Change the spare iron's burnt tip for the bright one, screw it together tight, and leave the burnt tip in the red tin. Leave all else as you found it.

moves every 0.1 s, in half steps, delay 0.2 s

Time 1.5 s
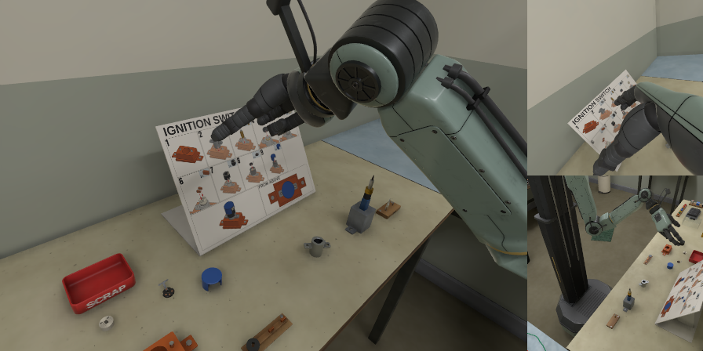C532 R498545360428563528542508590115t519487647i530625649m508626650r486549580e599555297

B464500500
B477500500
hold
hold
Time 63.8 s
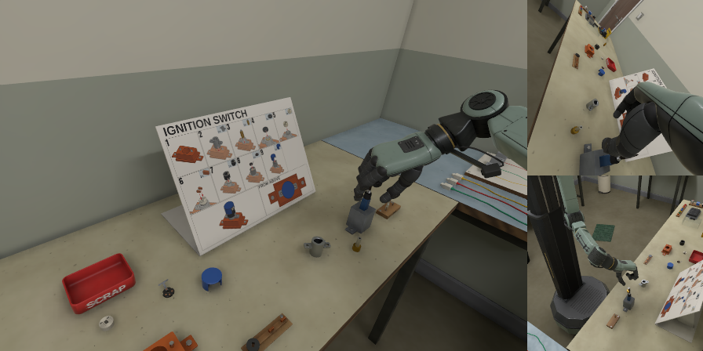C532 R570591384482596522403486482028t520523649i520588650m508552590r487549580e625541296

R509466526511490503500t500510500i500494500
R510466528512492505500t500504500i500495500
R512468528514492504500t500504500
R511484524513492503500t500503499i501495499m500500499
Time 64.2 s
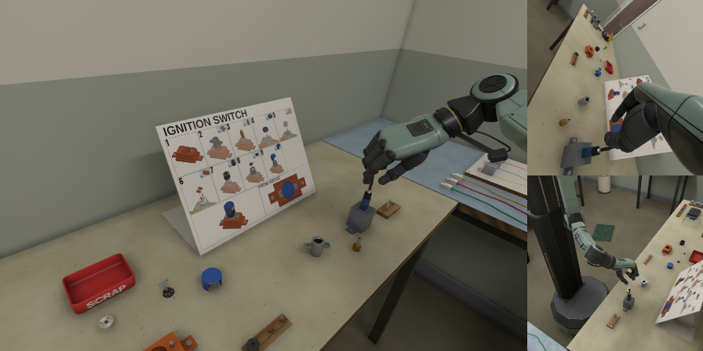C532 R572583390477593530405485474010t520535649i521577650m508552590r487549580e625541300

R508504521511494503500t500501500i500499500m501500500
R506518521511494503500t500501500
R508520521511494503500
R507522517509496502500m499500500
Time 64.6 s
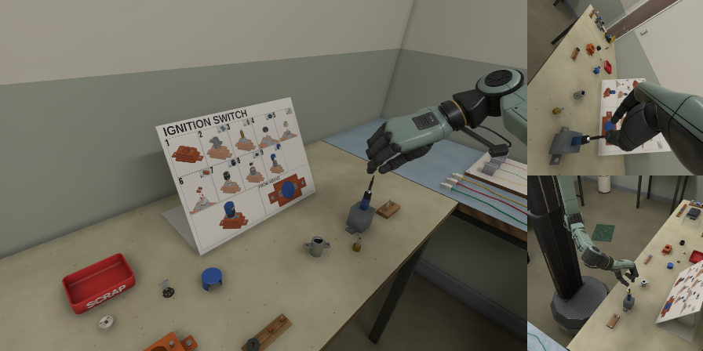C532 R574581395472589537407485467006t520537649i521574650m508552589r487549580e626540303

R505522509506498500500
R503524503
R501524502
R500522500
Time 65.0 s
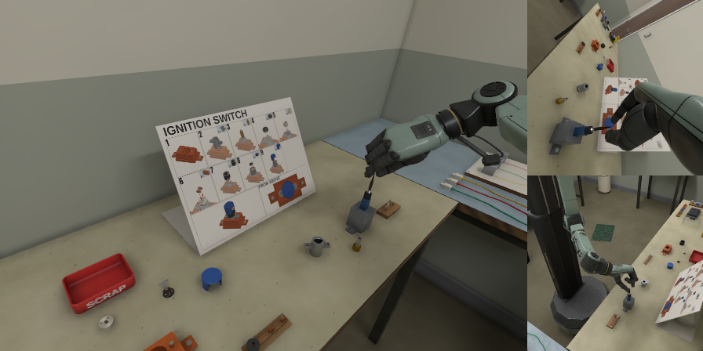C532 R575586398470586541408486463006t520538649i521574650m508552590r487549580e626540305

R500520500
R500516500
R500510500
R499508498
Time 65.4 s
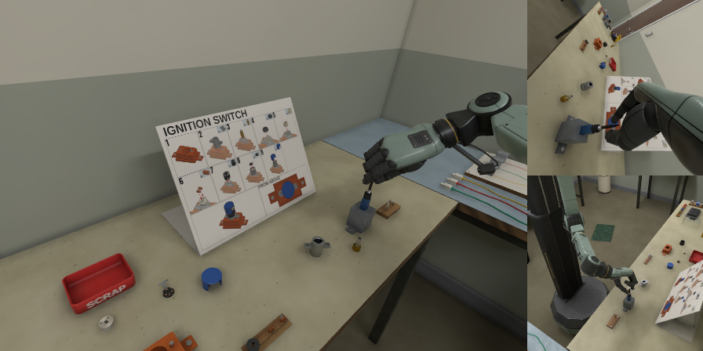C532 R575591399470586541408486464006t520538649i521574650m508552590r487549580e626540305

R499508498
hold
R500502500
hold
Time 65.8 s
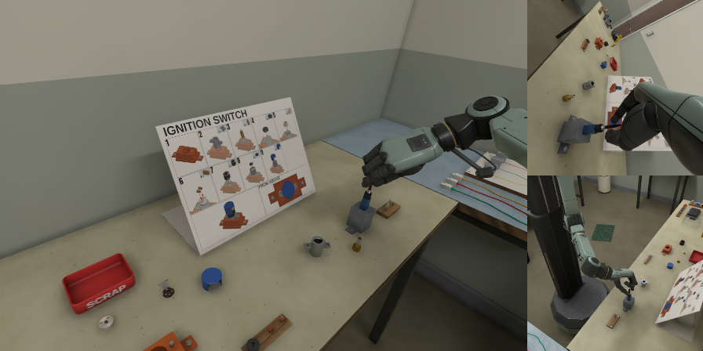C532 R575593398470586541408486464006t520538649i521574650m508552590r487549580e626540305

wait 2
Rt500503500i501497500
R498498501t500505500i501494500
Rt500505500
Rt500501499i500498499
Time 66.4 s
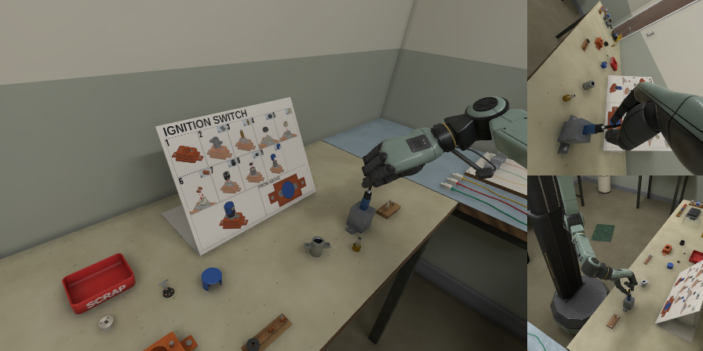C532 R575593398470586542408486464004t520540649i521573650m508552590r487549580e626540305

Rt500503499i500496499m500500498r500500498
Rt500501500i500499500m501500500r500499500
Ri500499500
Rt500501500m500500498r500500499
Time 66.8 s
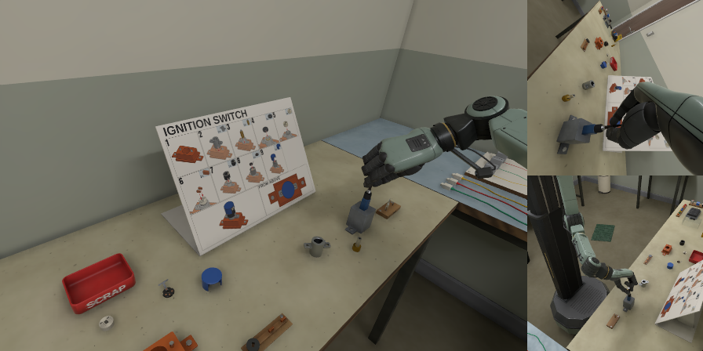C532 R575593399470586542408486464000t520543648i522568650m508552589r487549579e626540305

Rt500503499i501497499m500500497r500501497
Rm500500496
Rm500500497r500501497
Rt500501500
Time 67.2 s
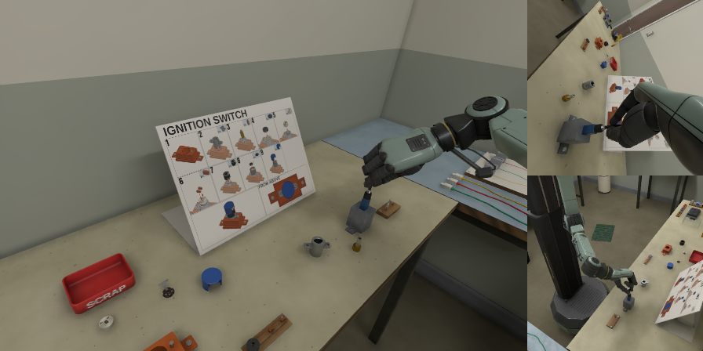C532 R575592399470586542408486464000t520544648i522567650m508552587r487549577e626540305

hold
Ri500498500m500500499
hold
Rt500502499
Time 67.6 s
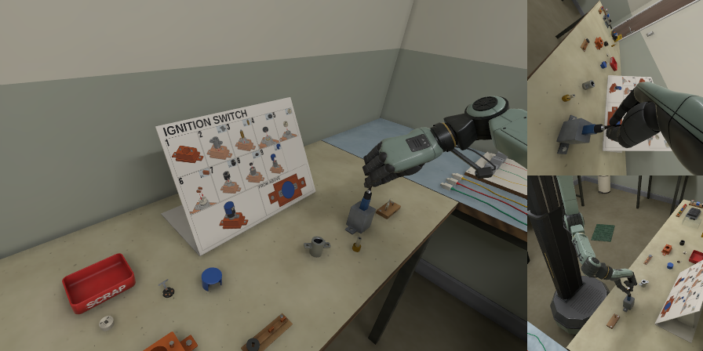C532 R575592399470586542408486464000t520544648i522567650m508552584r487550575e626540305

Rt500503499
R500498500i500497499
R500494500
R500488500
R500486500
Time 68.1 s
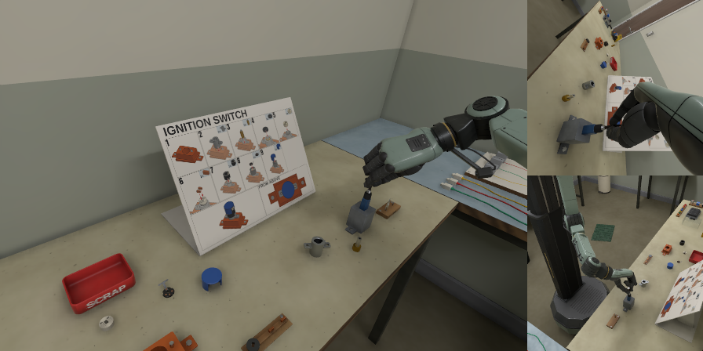C532 R575592399470586542408486464000t520544648i522567650m508552584r487550575e626540305

R499488498500498500500
R499492498
hold
hold
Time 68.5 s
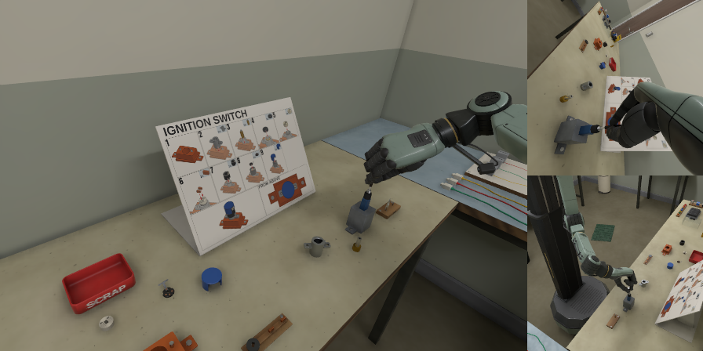C532 R575590398470586541408486463000t520544648i522566650m508552584r487550575e626540305

hold
R501484502
R498466501
R486458496
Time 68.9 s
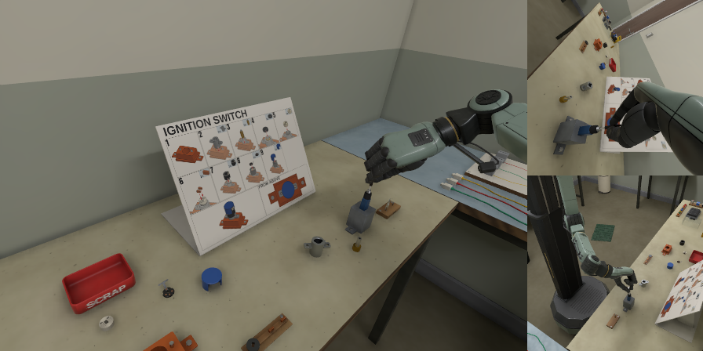C532 R575589398470586541408486463000t520544648i522566650m508552584r487550575e626540305

R470458488499500502500
R442460477497502503500
R417464469497502503500
R405470464497500505500
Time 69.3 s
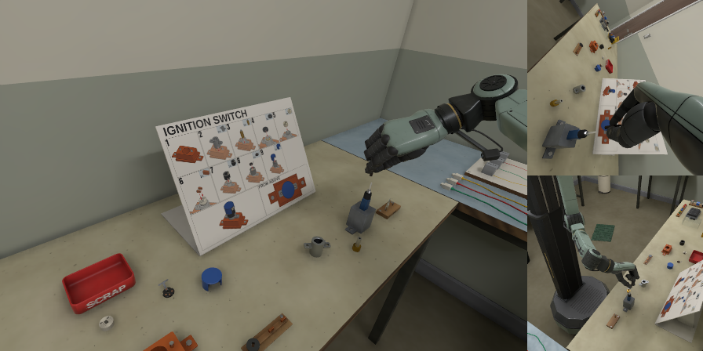C532 R572581397470586541408485463000t520544648i522566650m508552584r487550575e625540304

R402474463495500505500
R402476463495500505500
R402476463496500507500
R400478463496500507500
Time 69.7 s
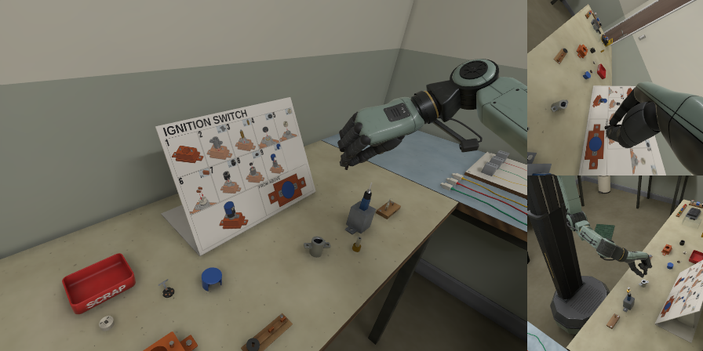C532 R552574390468587539408482465000t520544648i522566650m508552584r487550575e621540302

R400478463495500505500
R400480462495500505500
R400480462496502507500
R400480463496500507500
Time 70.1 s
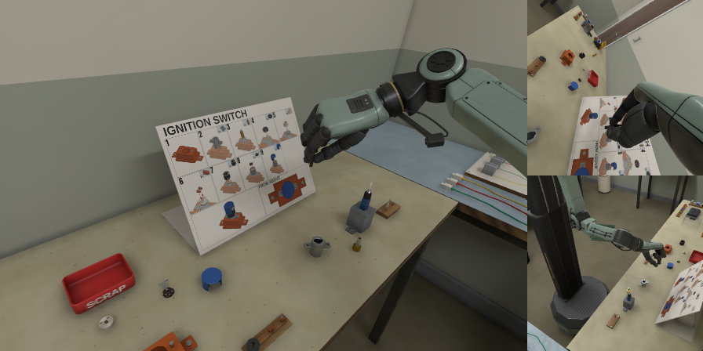C532 R530569382466587536409478466000t520544648i522566650m508552584r487550575e616540302

R400482463493500506500
R399482464493500506500
R400484463495500505500
R400484462496500507500
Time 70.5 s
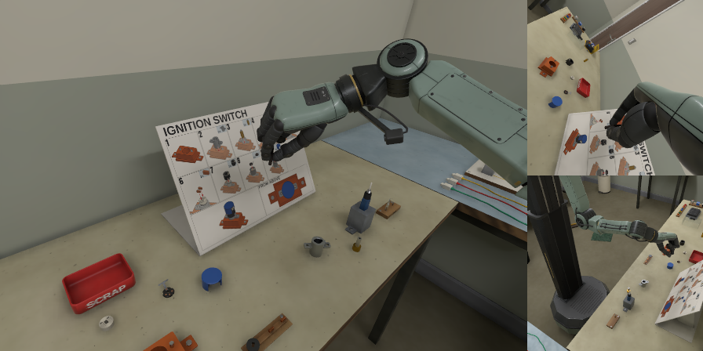C532 R507565373463587533409473468000t520544648i522566650m508552584r487550575e608538304

R400484462494500508500
R400484463493500506500
R399484464493500506500
R399484464493500506500
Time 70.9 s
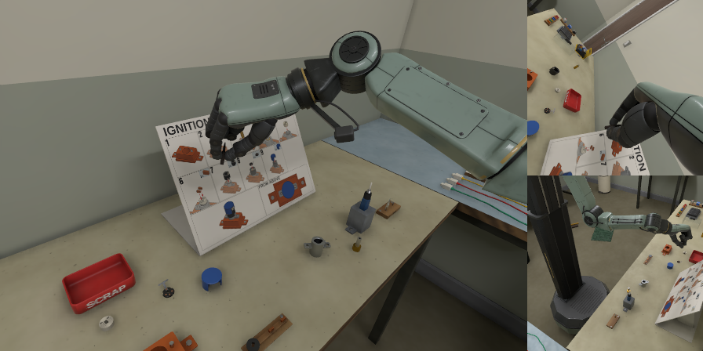C532 R485561365459587529410468469000t520544648i522566650m508552584r487550575e597534306

R400484463493500506500
R400484463493500504500
R400484463493500504500
R400484463493502506500
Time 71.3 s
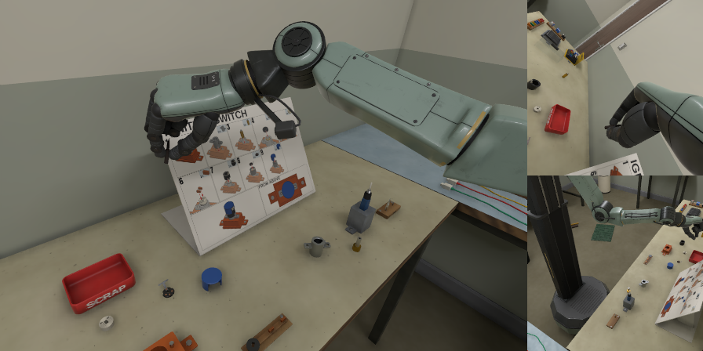C532 R462558357457587524411464471000t520544648i522566650m508552584r487550575e584528308

R401486465493502506500
R405486466493500504500
R415486470493500504500
R436490478495500504500
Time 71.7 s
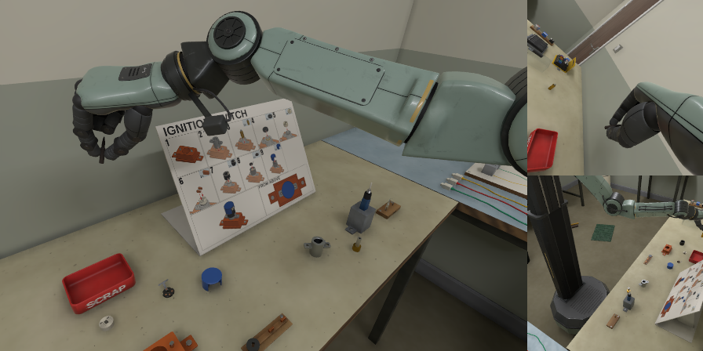C532 R440555349454587520412460474000t520544648i522566650m508552584r487550575e568517310

R459494487497500503500
R482496495
R496498499
hold
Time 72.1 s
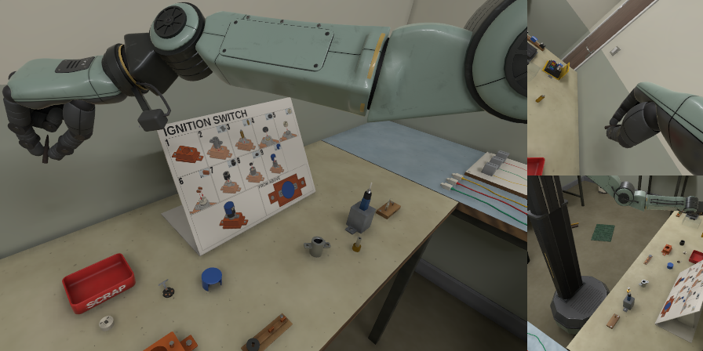C532 R425552343453587516413457476000t520544648i522566650m508552584r487550575e556505311

hold
R500502500
R500510500e500508500
R500518500e500520500
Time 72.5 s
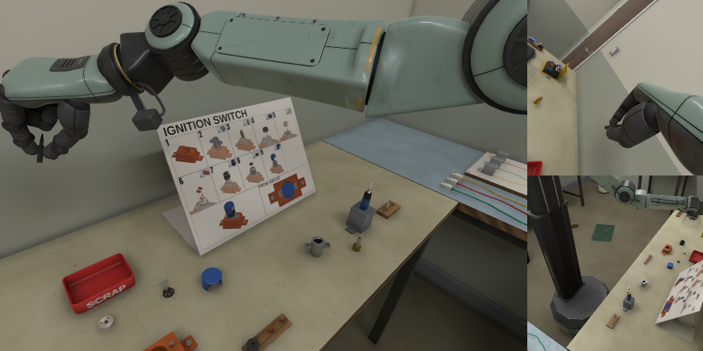C532 R424552343452586516413457476000t520544648i522566650m508552584r487550575e555504311

R501528502e500530500
R501536502e500538500
R500544500e500542500
R500552500e498540501
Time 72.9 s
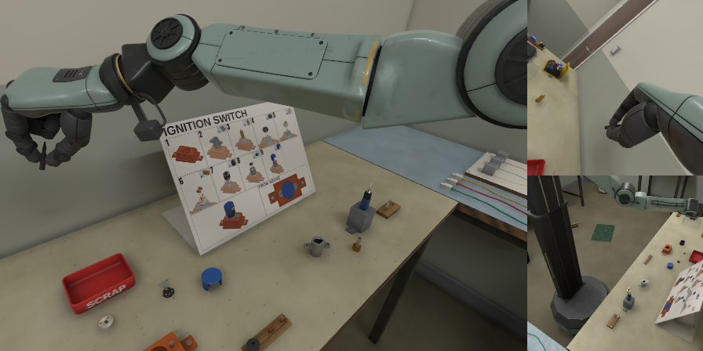C532 R424556343452586516413457476000t520544648i522566650m508552584r487550575e555508311

R500552500e498538501
R500544500e500540500
R502540499e500542500
R502538499e500540500
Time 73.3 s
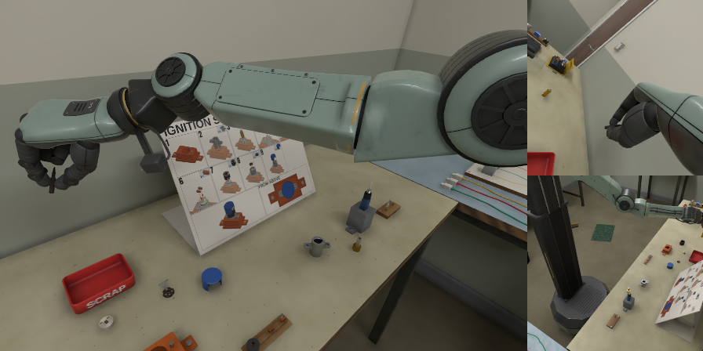C532 R424567343452586516413457476000t520544648i522566650m508552584r487550575e555517311

R500538500e500538500
R500536500e500540500
R500536500e500540500
R500540500e500538500
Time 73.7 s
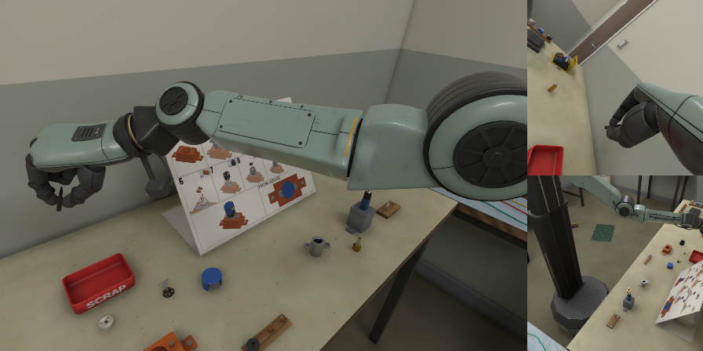C532 R424576343452586516413457476000t520544648i522566650m508552584r487550575e555526311

R500540500e500538500
R500536500e500540500
R500538500e500540500
R500538500e500540500
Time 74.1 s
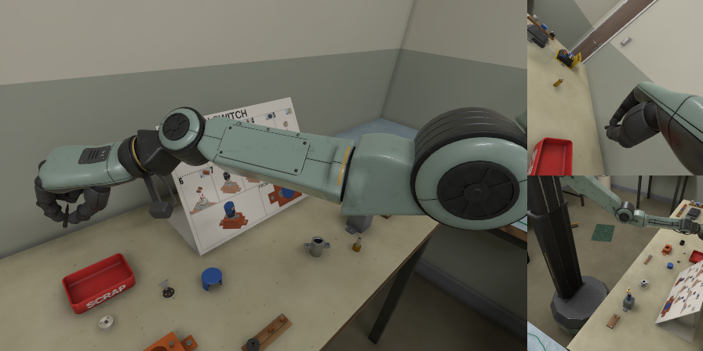C532 R424585343452586516413457476000t520544648i522566650m508552584r487550575e555534311

R500538500e500540500
R500540500e500540500
R502542499e500540500
R500536500e500538500
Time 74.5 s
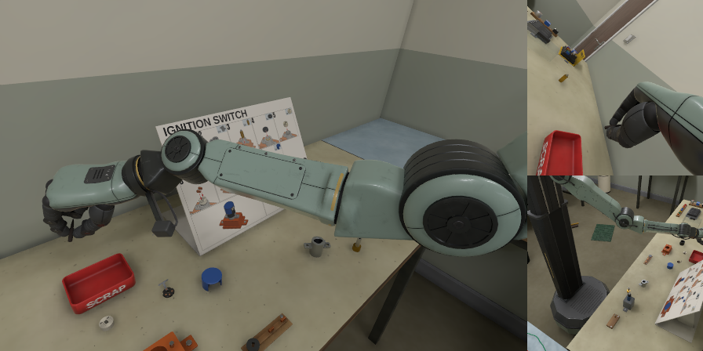C532 R424593343452586516413457476000t520544648i522566650m508552584r487550575e555543311

R500536500e500538500
R500538500e500538500
R500538500e500540500
R500538500e500542500
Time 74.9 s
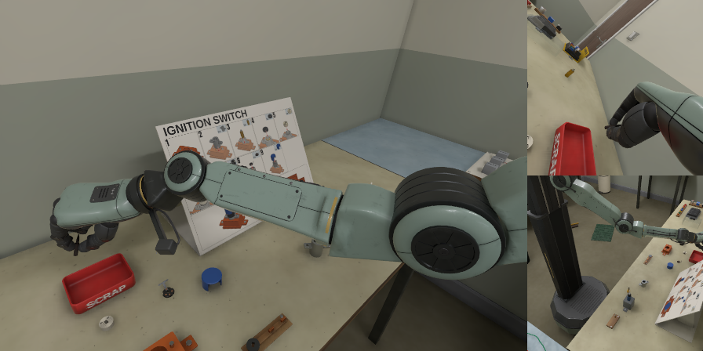C532 R424602343452586516413457476000t520544648i522566650m508552584r487550575e555552311

R500534500e502544499
R500526500e502540499
R500514500e502524499
hold
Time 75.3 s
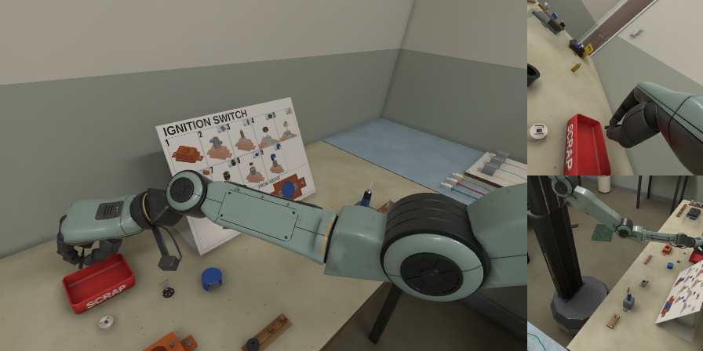C532 R424610343452586516413457476000t520544648i522566650m508552584r487550575e555561311

hold
R502502499
hold
hold
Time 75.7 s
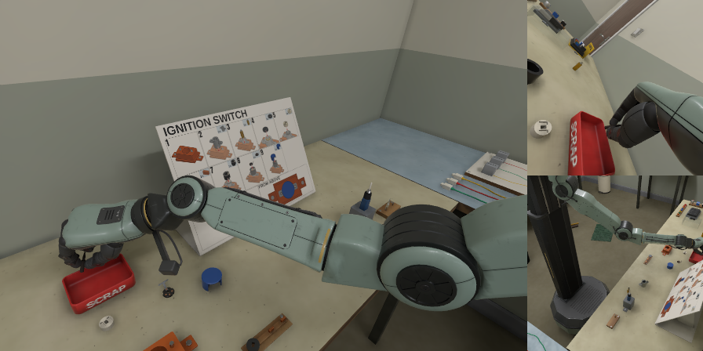C532 R424612343452586516413457476000t520544648i522566650m508552584r487550575e555564311

R511502501
R523508500
R523520500
R513528501
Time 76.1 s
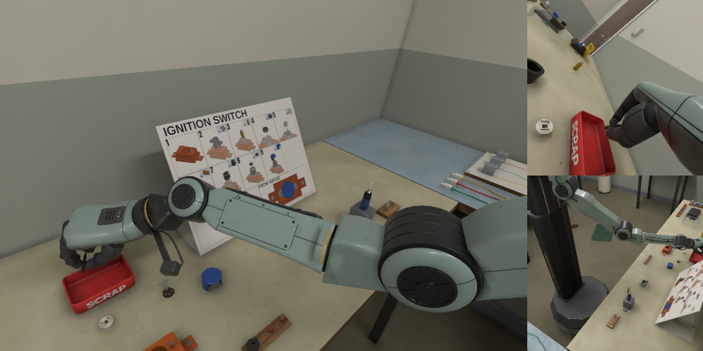C532 R425612343452586516413457476000t520544648i522566650m508552584r487550575e556565311

R506532500
R502530499
R500520500
R500510500
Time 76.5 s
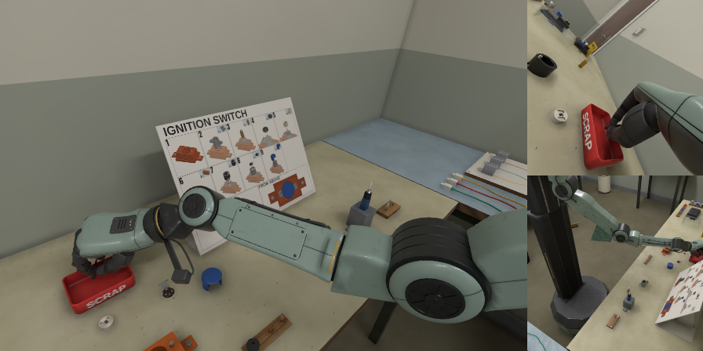C532 R429618343452586516413456476000t520544648i522566650m508552584r487550575e559569310

R502506499
hold
hold
hold
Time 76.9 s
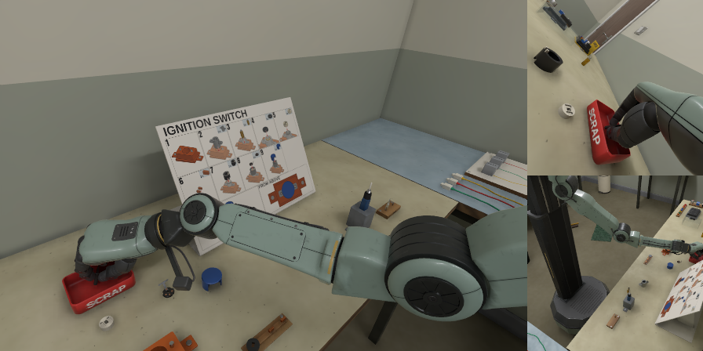C532 R429621343452586516413457476000t520544648i522566650m508552584r487550575e558568310

Rt500501500i500499500
Rt501500500i500499500
Rt500499500i500501500
hold
Rt500499500i500502500
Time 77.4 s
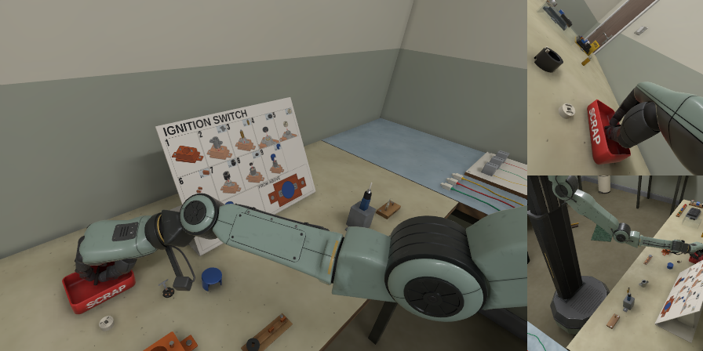C532 R429621343452586516413457476000t520544648i522567650m508552584r487550575e558568310

Rt500499500
Rt500497500i500504500
Ri499504500m500500503r500499502
Ri499504500r500499504
